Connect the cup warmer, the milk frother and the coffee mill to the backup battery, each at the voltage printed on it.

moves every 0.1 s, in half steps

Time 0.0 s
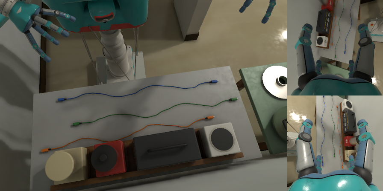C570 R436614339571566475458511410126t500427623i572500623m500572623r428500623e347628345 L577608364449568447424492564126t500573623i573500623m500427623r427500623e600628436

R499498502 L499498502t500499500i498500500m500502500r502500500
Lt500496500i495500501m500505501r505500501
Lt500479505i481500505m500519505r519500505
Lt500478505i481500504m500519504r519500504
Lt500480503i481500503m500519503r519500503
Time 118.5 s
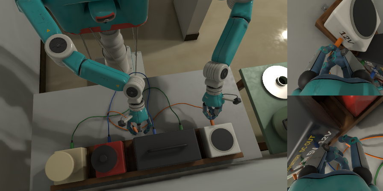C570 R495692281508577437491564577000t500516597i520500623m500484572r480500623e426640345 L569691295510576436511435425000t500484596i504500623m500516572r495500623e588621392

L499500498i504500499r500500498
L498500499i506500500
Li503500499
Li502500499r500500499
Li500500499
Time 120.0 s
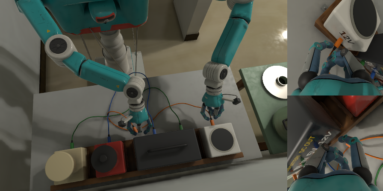C570 R495692280508577437491563577000t500516597i520500623m500484572r480500623e426640345 L569692295510576435511434425000t500484597i517500622m500516572r484500623e588621392

hold
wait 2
Lm500501506
hold
hold
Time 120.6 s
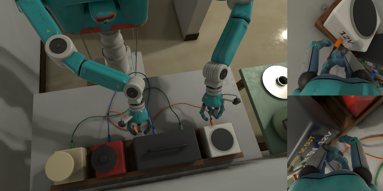C570 R495692280508577437491563577000t500516597i520500623m500484572r480500623e426640345 L569692295510576435511434425000t500484597i521500623m500516572r479500623e588621392

R496498515
R494498529
R491500541498498501500
R491500549
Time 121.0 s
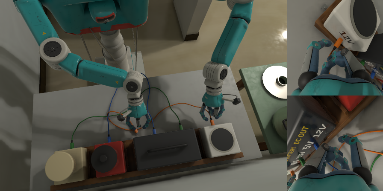C570 R494692287509577436490564576000t500516597i520500623m500484572r480500623e422640343 L569692295510576435511434425000t500484596i521500623m500516572r479500623e588621392

R489500553498498499500
R489500553498498499500
R491500539498498501500
R496498524
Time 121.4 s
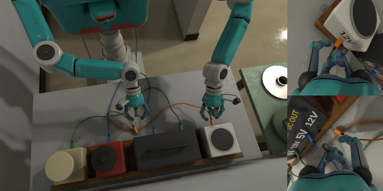C570 R492693297509576435488566575000t500516597i520500623m500484572r480500623e416641340 L569692295510576435511434425000t500484597i521500623m500516572r479500623e588621392

R499498512
hold
hold
hold
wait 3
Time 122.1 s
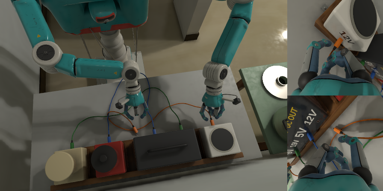C570 R491693297509576435488565575000t500516597i520500623m500484572r480500623e416641340 L569692295510576435511434425000t500484596i521500623m500516572r479500623e588621392

R495502495500492500500
R491506489500482500500
R484512481501474498500
R483514479499468498500
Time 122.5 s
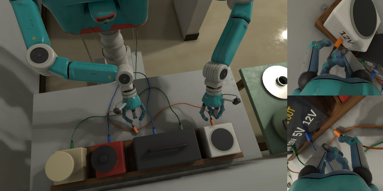C570 R489696294519576438478565572000t500516597i520500623m500484572r480500623e410642338 L569692295510576435511434425000t500484597i521500623m500516572r479500623e588621392

R480516476498464499500
R481514478500466500500
R486510484500476500500
R492504490500486500500
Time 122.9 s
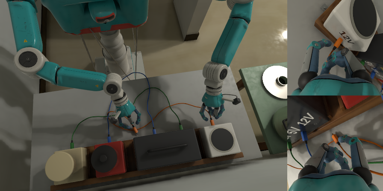C570 R486699290532576443463566566000t500516597i520500623m500484572r480500623e400643335 L569692295510576435511434425000t500484597i521500623m500516572r479500623e588621392

hold
R498498499
hold
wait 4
R503504497498498499500
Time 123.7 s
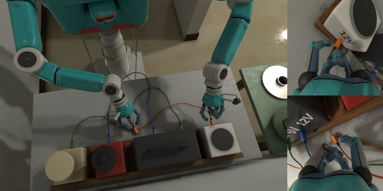C570 R486699290533576444462565565000t500516597i520500623m500484572r480500623e400643335 L569692295510576435511434425000t500484597i521500623m500516572r479500623e588621392

R505512491498496499500
R504518493
R503518497
R502510501
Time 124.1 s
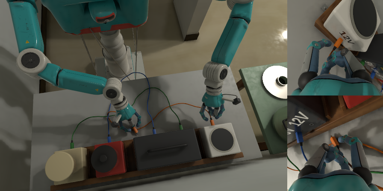C570 R487703288534575444461566564000t500516597i520500623m500484572r480500623e401645336 L569692295510576435511434425000t500484596i521500623m500516572r479500623e588621392

hold
hold
hold
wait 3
Ri491500500r509500500
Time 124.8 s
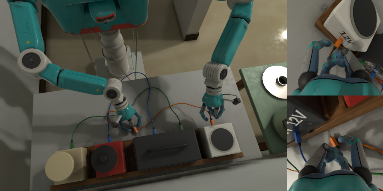C570 R487704288534575444461566564000t500516597i520500623m500484572r480500623e401646336 L569692295510576435511434425000t500484597i521500623m500516571r479500623e588621392

Ri490500499r510500499
Ri489500498r511500498
Ri487500496r513500496
Ri487500495r513500495
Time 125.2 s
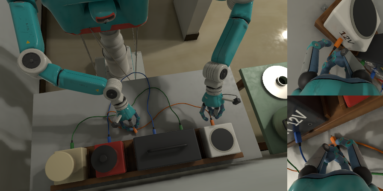C570 R487704288534575444461566564000t500516597i510500623m500484572r490500623e401646336 L569692295510576435511434425000t500484597i521500623m500516572r479500623e588621392

Ri487500494r514500493
hold
Rr511500494
hold
Ri491500495
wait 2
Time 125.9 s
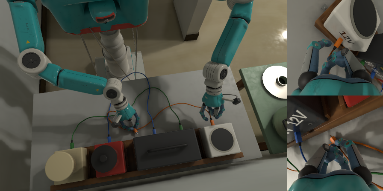C570 R487703288534575444461566564000t500516597i508500622m500484572r492500623e401645336 L569692295510576435511434425000t500484597i521500623m500516572r479500623e588621392

Ri508500500r492500500
hold
Ri508500500r492500500
Ri508500499r492500499
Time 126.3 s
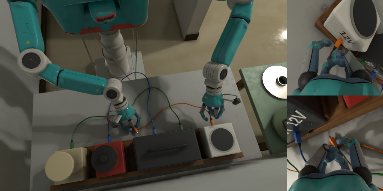C570 R487704288534575444461566564000t500516597i515500622m500484572r485500622e401646336 L569692295510576435511435425000t500484597i521500623m500516572r479500623e588621392

Ri508500500r491500500
Ri506500501r494500501
hold
hold
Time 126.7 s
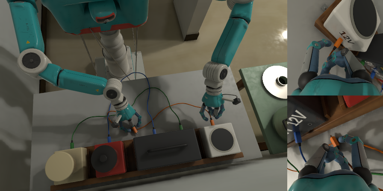C570 R487704288534575444461566564000t500516597i521500622m500484572r478500623e401646336 L569692295510576435511434425000t500484597i521500623m500516571r479500623e588621392

hold
R500500500
R501502498
R501502498
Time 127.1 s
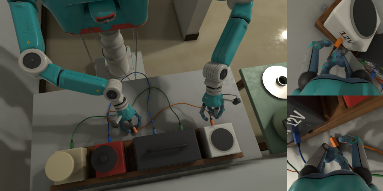C570 R487704287534575444461566564000t500516597i521500623m500484571r478500623e401646336 L569692295510576435511434425000t500484596i521500623m500516572r479500623e588621392

hold
hold
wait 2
Ri492500501r508500501
Rr509500500
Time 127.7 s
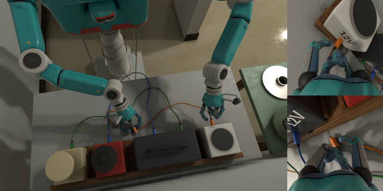C570 R487704287534575444461566564000t500516597i520500623m500484572r479500623e402646336 L569692295510576435511434425000t500484597i521500623m500516571r479500623e588621392

Ri491500499r510500499
Ri488500497r512500497
Ri488500496r512500496
Ri488500496r512500496
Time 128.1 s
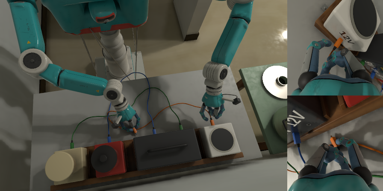C570 R487704287534575444461566564000t500516597i511500623m500484571r489500623e402646336 L569692295510576435511434425000t500484596i521500623m500516572r479500623e588621392

Ri486500494r513500494
hold
hold
R499496510498504499500
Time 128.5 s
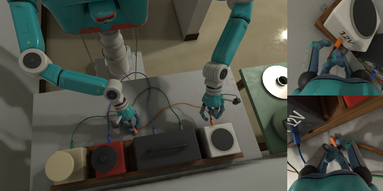C570 R487704287534575444461566564000t500516597i511500624m500484572r489500624e402646336 L569692295510576435511434425000t500484597i521500623m500516572r479500623e588621392

R499494518497508497500
R497492526495512496500
R495490532495516496500
R496494536493516496500
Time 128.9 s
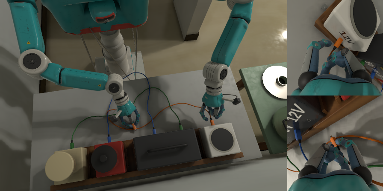C570 R487703292531573438468569565000t500516597i511500624m500484571r489500624e401647336 L569692295510576435511434425000t500484597i521500623m500516571r479500623e588621392

R498500537492516498500
R497504532494514498500
R499506527496512499500
R497506520496510499500
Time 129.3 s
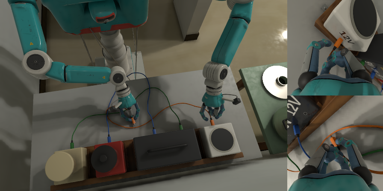C570 R486704299525569432476572565000t500516597i511500624m500484572r489500624e403650337 L569692295510576435511434425000t500484597i521500623m500516572r479500623e588621392

R498502514496506499500
hold
hold
hold
Ri508500500r492500500
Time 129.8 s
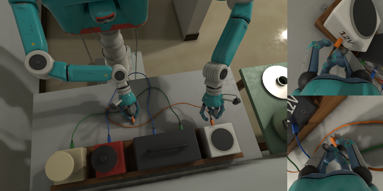C570 R486705300523568431478573565000t500516597i511500624m500484572r489500624e403651338 L569692295510576435511434425000t500484597i521500623m500516571r479500623e588621392

hold
Ri508500500r492500500
Ri509500500r491500500
Ri506500500r494500500
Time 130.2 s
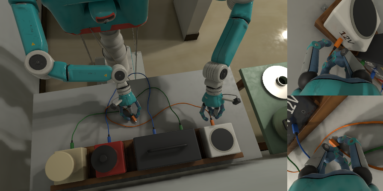C570 R486705300523568431478573565000t500516597i519500624m500484572r481500623e403651338 L569692295510576435511434425000t500484597i521500623m500516572r479500623e588621392

Ri503500499r497500500
hold
hold
hold
R499486502
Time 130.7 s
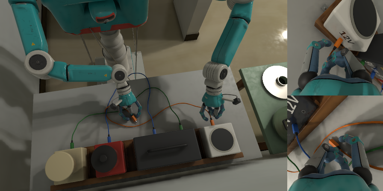C570 R486705300523568431478573564000t500516597i522500623m500484572r478500623e403651338 L569692295510576435511434425000t500484597i521500623m500516571r479500623e588621392

R499474502502498501500
R499466504504488501500
R497470503507474504500
R496488501511462505500
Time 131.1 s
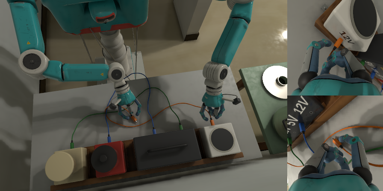C570 R486700301529571435471571564000t500516597i522500623m500484571r478500623e400646336 L569692295510576435511434425000t500484597i521500623m500516572r479500623e588621392

R496510499513458506500
R501524498509472505500
R503528497503488503500
R505524497
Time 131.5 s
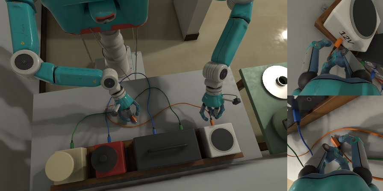C570 R486704300539576447455565561000t500516597i522500623m500484572r478500623e395646335 L569692295510576435511434425000t500484597i521500623m500516571r479500623e588621392

R503514497500498500500
hold
hold
Ri500500501
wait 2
Ri500500501
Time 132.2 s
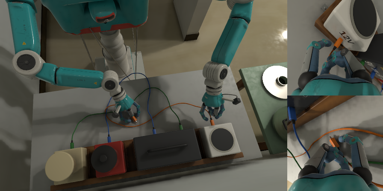C570 R486706300539576448455565560000t500516597i521500623m500484572r478500623e396647335 L569692295510576435511434425000t500483597i521500623m500516571r479500623e588621392

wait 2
R499498502
R499496502
Ri501500499
hold
Ri502500499
Ri501500500
Rt500505495i492500501r509500500
Rt500507488i492500501
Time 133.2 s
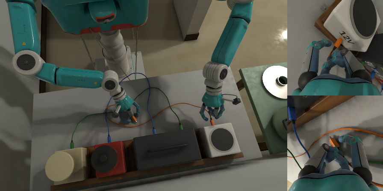C570 R486706300539576448455565561000t500516598i519500624m500484572r481500624e396647335 L569692295510576435511434425000t500484597i521500623m500516571r479500623e588621392

Ri491500500r510500499
R499496502i489500498r512500497
Ri488500496r512500496
Ri487500495r513500495
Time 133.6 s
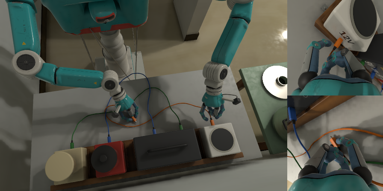C570 R486706300539576448455565561000t500517597i512500624m500484572r489500623e396647335 L569692295510576435511434425000t500484597i521500623m500516571r479500623e588621392

Ri486500494r514500494
hold
Rr513500493
Ri486500493
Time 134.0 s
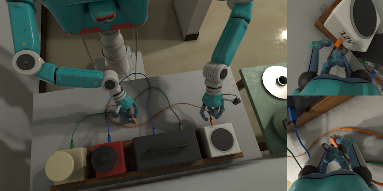C570 R486706300539576448455565561000t500516597i513500625m500484571r490500624e396646335 L569692295510576435511434425000t500484597i521500623m500516571r479500623e588621392

hold
hold
Ri509500500r492500500
Ri508500500
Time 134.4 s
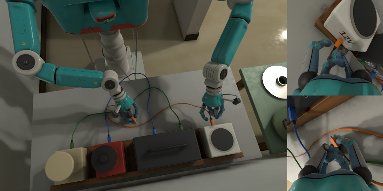C570 R486706300539576448455565561000t500516597i515500624m500484572r488500623e396646335 L569692295510576435511434425000t500484597i521500623m500516571r479500623e588621392

Ri508500499
Ri507500500r492500499
Ri503500500r493500500
Ri501500500r495500500
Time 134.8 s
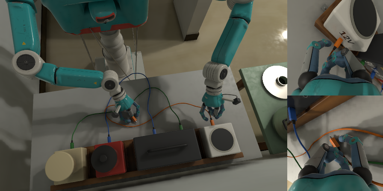C570 R486706300539576448455565561000t500517597i522500624m500484571r480500623e396646335 L569692295510576435511434425000t500484597i521500623m500516571r479500623e588621392

Rr498500501
hold
Ri500500499
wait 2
R500496500500498500500
R498494499498496499500
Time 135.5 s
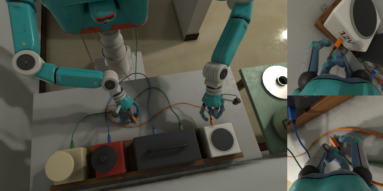C570 R486706300540576448454565561000t500516597i522500623m500484571r479500623e396646335 L569692295510576435511434425000t500483597i521500623m500516571r479500623e588621392

hold
hold
hold
Ri492500501r508500501
Ri491500500r510500499
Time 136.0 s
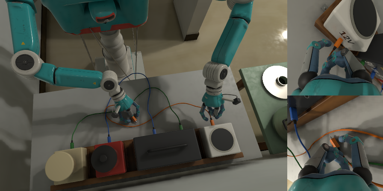C570 R486705300540575448454566559000t500517597i521500623m500484571r480500624e395646335 L569692295510576435511434425000t500484597i521500623m500516571r479500623e588621392

Ri490500499r511500498
Ri488500497r513500496
Ri488500496r512500496
Ri487500495r513500495
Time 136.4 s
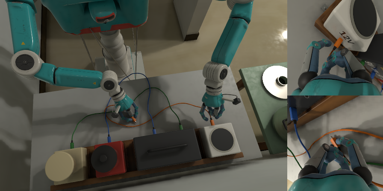C570 R486705300540575448454566559000t500516597i512500624m500484571r490500623e395646335 L569692295510576435511434425000t500484597i521500623m500516571r479500623e588621392

Ri487500494r513500494
hold
hold
R499474504
R500448506500502500500
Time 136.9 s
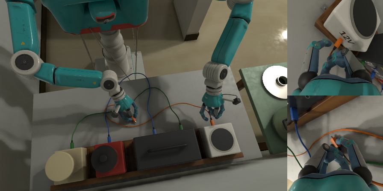C570 R486704300540575448454566560000t500517597i512500624m500484571r490500623e395645334 L569692295510576435511435425000t500484597i521500623m500516571r479500623e588621392

R504428509500514500500
R503422511500528500500
R508432510500542500500
R508456508500552500500
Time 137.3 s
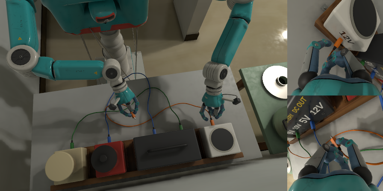C570 R487689301529575441467566567000t500516597i512500624m500484571r491500623e400637334 L569692295510576435511434425000t500484597i521500623m500516571r479500623e588621392

R510484503500550500500
R510504494500544500500
R508512488500530500500
R504512485500516500500
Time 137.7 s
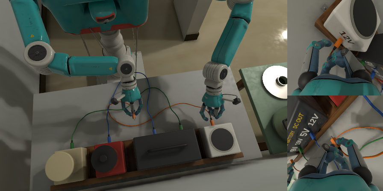C570 R488688300511575435488566574000t500517597i512500624m500484571r491500623e412638338 L569692295510576435511434425000t500483597i521500623m500516571r479500623e588621392

R501506490500506500500 Lm500501507
hold
hold
hold
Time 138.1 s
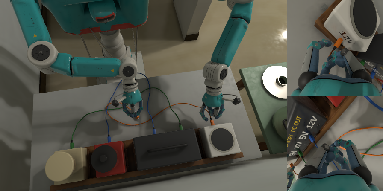C570 R488689298508575435491566575000t500516597i506500621m500484571r496500621e413639338 L569692295510576435511434425000t500484597i521500623m500516571r479500623e588621392

hold
hold
hold
Ri508500500r492500500
hold
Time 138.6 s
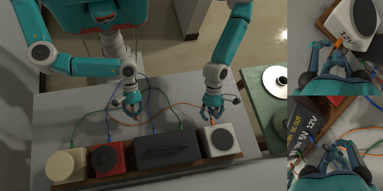C570 R488689298508575435491566575000t500517597i508500621m500484571r494500620e413639338 L569692295510576435511434425000t500484597i521500623m500516571r479500623e588621392

Ri509500501r491500501
Ri511500502r489500502
Ri509500502r489500503
hold
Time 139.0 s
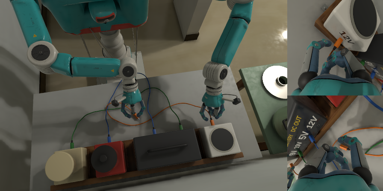C570 R488689298508575435491566575000t500516597i519500623m500484572r482500623e413639338 L569692295510576435511434425000t500484597i521500623m500516571r479500623e588621392

Rr495500501
hold
Ri501500500
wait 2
R499504504500490500500
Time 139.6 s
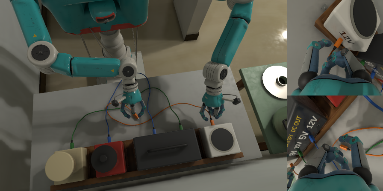C570 R489690298508575435491566575000t500517597i521500623m500484571r479500623e413639338 L569692295510576435511434425000t500484597i521500623m500516571r479500623e588621392

R498510508500478500500
R495516511500468500500
R496520513498460499500
R496524515498456499500
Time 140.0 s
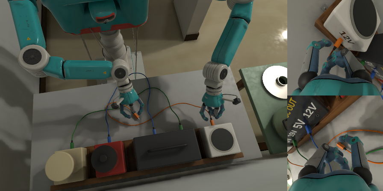C570 R488694301525575439472566570000t500517597i521500623m500484571r479500623e405641336 L569692295510576435511434425000t500484597i521500623m500516571r479500623e588621392

R496524515500456500500m500499507
R496528513499458502500
R497530510500462500500
R501528504500476500500
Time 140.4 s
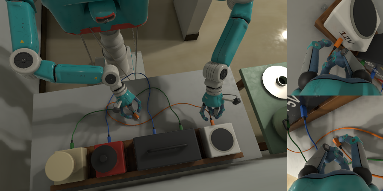C570 R488701303541575449452566559000t500516597i521500623m500484571r479500623e396643334 L569692295510576435511434425000t500484597i521500623m500516571r479500623e588621392

R502528499500488500500
R505520497
R503512497500498500500
R502504501
